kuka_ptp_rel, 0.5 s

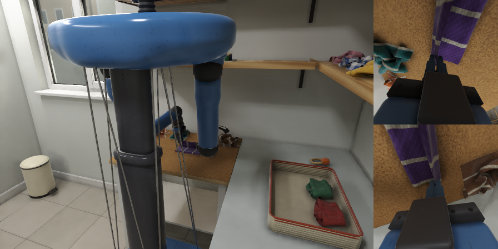R joints -10 4 102 -2 -92 -81, 507 -152 839, 24 0 -97, 97 0 24, 3. L joints -20 8 98 -5 -92 -71, 508 77 838, 24 0 -97, -97 1 -24, 9. Torso joints 698. Base. Camera -774 -432 1460, 88 32 -35, 33 -94 -2

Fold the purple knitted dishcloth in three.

R: PTP_REL {A1 -0.77, A2 -5.15, A3 2.58, A4 -0.35, A5 4.13, A6 0.82}
R: GRIP(6.1)
L: PTP_REL {A1 -1.67, A2 -5.44, A3 3.15, A4 -0.90, A5 4.14, A6 1.90}
L: GRIP(5.9)
